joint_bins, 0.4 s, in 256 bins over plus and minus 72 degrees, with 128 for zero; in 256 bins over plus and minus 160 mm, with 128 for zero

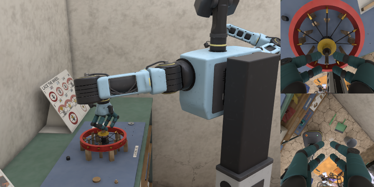R joints 112 88 -85 127 -72 111 -48, 332 -340 333, 0 0 -100, 1 -100 0, 13, tips 19 -14 131, 19 15 131, -19 15 131, -19 -14 131. L joints 81 71 -94 112 -95 81 -30, 417 303 122, -5 -2 -100, 32 -95 1, 22, tips 19 19 109, 19 -19 109, -19 -19 109, -19 19 109. Torso joints 754. Base. Camera -688 904 683, 77 -56 -30, -59 -81 -2

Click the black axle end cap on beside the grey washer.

128 128 128 128 128 128 128 29 128 128 128 128 128 128 128 128 128 128 128 128 128 128 128 128 128 129 128 50 128 128 128 128 128 128 128 128 128 128 128 128 128 128 128 128
